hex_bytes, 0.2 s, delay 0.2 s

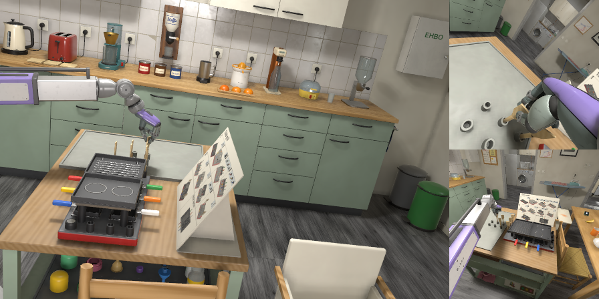R -207 599 1610, 0 100 0, 98 0 18, 1, tips 16 40 122, 23 60 122, 6 52 124, -8 29 72, -16 30 62. Base. Camera 1580, 6 34 94, 99 -17 0

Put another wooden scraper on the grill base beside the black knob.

8038026E8800800800FFF7F18038028008008008008008008017FC7F27FE8067F3800800800
